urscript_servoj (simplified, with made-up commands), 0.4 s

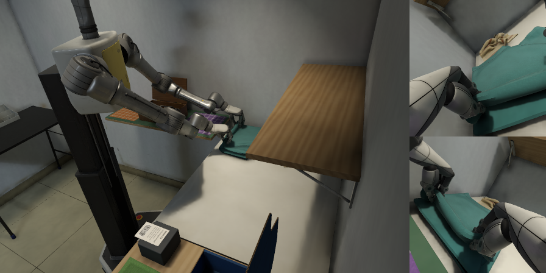R joints 50 -12 -106 46 -1 -60 127, 571 238 64, 26 16 -95, 97 -5 26, 4, tips 16 35 135, 25 54 136, 6 56 138, -12 50 130. L joints 15 41 -37 75 23 -20 21, 657 399 64, 24 1 -97, -94 27 -23, 3, tips 16 -36 136, 25 -55 136, 5 -56 138, -11 -51 131. Torso joints 917. Base. Camera 547 -1093 904, -7 85 -52, 100 2 -10
right: servoj([0.8780, -0.2138, -1.8558, 0.8031, -0.0183, -1.0532, 2.2232])
right: rq_move(246)
right: set_thumb([0.016, 0.035, 0.135])
right: set_index([0.025, 0.054, 0.136])
right: set_middle([0.006, 0.056, 0.138])
right: set_ring([-0.012, 0.050, 0.130])
left: servoj([0.2572, 0.7129, -0.6392, 1.3071, 0.4073, -0.3406, 0.3619])
left: rq_move(248)
left: set_thumb([0.016, -0.036, 0.136])
left: set_index([0.025, -0.055, 0.136])
left: set_middle([0.005, -0.056, 0.138])
left: set_ring([-0.011, -0.051, 0.131])
set_torso([0.917])
set_base([0.000, 0.000, 0.0000])

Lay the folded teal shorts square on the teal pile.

right: servoj([0.8805, -0.2056, -1.8485, 0.8300, -0.0181, -1.0702, 2.2169])
right: rq_move(152)
right: set_thumb([0.013, 0.016, 0.134])
right: set_index([0.025, 0.081, 0.136])
right: set_middle([0.007, 0.083, 0.135])
right: set_ring([-0.012, 0.085, 0.132])
left: servoj([0.2516, 0.7211, -0.6361, 1.3247, 0.4070, -0.3509, 0.3665])
left: rq_move(155)
left: set_thumb([0.013, -0.017, 0.134])
left: set_index([0.026, -0.082, 0.136])
left: set_middle([0.007, -0.084, 0.136])
left: set_ring([-0.011, -0.081, 0.132])
